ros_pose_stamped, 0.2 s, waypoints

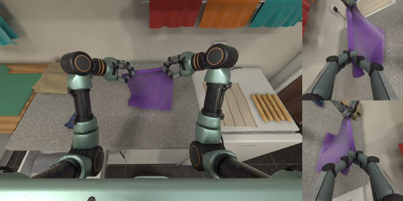R 566 -67 418, 49 59 -64, 80 1 61, 0, tips 0 -5 145, 12 -4 144, -12 7 146. L 563 90 396, 49 -58 -65, -79 0 -61, 0, tips 0 5 145, 12 5 143, -12 -8 146. Base. Head 0 56. Camera 125 0 829, 55 0 -83, 0 -100 0
right_pose: {position: {x: 0.5656, y: -0.0673, z: 0.4179}, orientation: {x: 0.565, y: 0.709, z: 0.422, w: 0.006}}
right_gripper: {position: 0.0000}
right_thumb: {thumb_x: 0.0000, thumb_y: -0.0048, thumb_z: 0.1448}
right_index: {index_x: 0.0115, index_y: -0.0038, index_z: 0.1435}
right_middle: {middle_x: -0.0115, middle_y: 0.0070, middle_z: 0.1465}
left_pose: {position: {x: 0.5631, y: 0.0900, z: 0.3963}, orientation: {x: -0.568, y: 0.707, z: -0.421, w: 0.011}}
left_gripper: {position: 0.0000}
left_thumb: {thumb_x: 0.0000, thumb_y: 0.0051, thumb_z: 0.1452}
left_index: {index_x: 0.0115, index_y: 0.0048, index_z: 0.1432}
left_middle: {middle_x: -0.0115, middle_y: -0.0080, middle_z: 0.1463}
base: {forward: 0.0000, left: 0.0000, turn_left: 0.000}
head: {pan: 0.000, tilt: 0.980}

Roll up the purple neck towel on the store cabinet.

right_pose: {position: {x: 0.5756, y: -0.0676, z: 0.4091}, orientation: {x: 0.566, y: 0.709, z: 0.421, w: 0.014}}
right_gripper: {position: 0.0006}
right_thumb: {thumb_x: 0.0000, thumb_y: 0.0234, thumb_z: 0.1257}
right_index: {index_x: 0.0115, index_y: -0.0194, index_z: 0.1334}
right_middle: {middle_x: -0.0115, middle_y: -0.0183, middle_z: 0.1333}
left_pose: {position: {x: 0.5717, y: 0.0901, z: 0.3885}, orientation: {x: -0.569, y: 0.706, z: -0.420, w: 0.017}}
left_thumb: {thumb_x: 0.0000, thumb_y: -0.0094, thumb_z: 0.1375}
left_index: {index_x: 0.0115, index_y: 0.0082, index_z: 0.1414}
left_middle: {middle_x: -0.0115, middle_y: 0.0046, middle_z: 0.1410}
base: {forward: -0.0008, left: 0.0000, turn_left: 0.000}
head: {pan: 0.000, tilt: 0.974}
